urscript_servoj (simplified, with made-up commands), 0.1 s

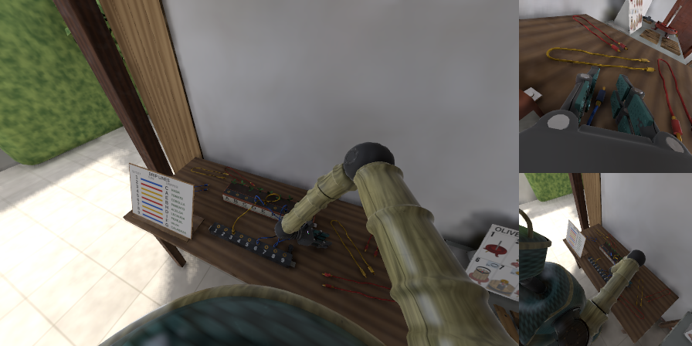R joints 96 -13 24 96 -96 -89 -3, 643 -103 38, 34 -85 -40, -93 -36 0, 32. Torso joints 808. Base. Head 23 42. Camera 128 32 864, 69 29 -67, 39 -92 0
servoj([1.6723, -0.2202, 0.4168, 1.6725, -1.6736, -1.5529, -0.0452])
rq_move(182)
set_torso([0.808])
set_base([0.000, 0.000, 0.0000])
set_head([0.3994, 0.7273])

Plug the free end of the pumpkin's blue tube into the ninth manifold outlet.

servoj([1.6559, -0.2118, 0.4214, 1.6630, -1.6897, -1.5611, -0.0444])
set_torso([0.806])
